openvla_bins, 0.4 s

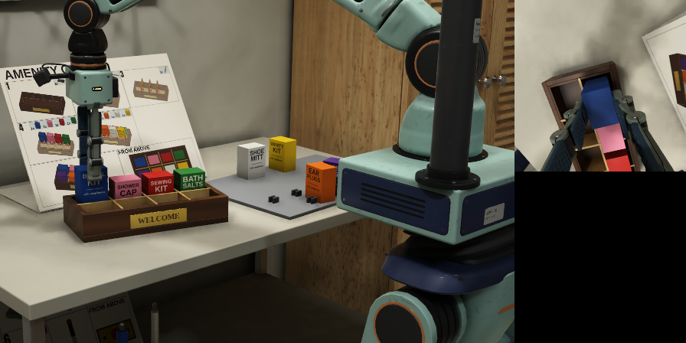R -308 -10 1581, -3 96 26, -47 -25 85, 36. Base. Camera 1389, 2 -96 -26

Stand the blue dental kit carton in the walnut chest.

127 147 133 128 128 128 59 128 128 128
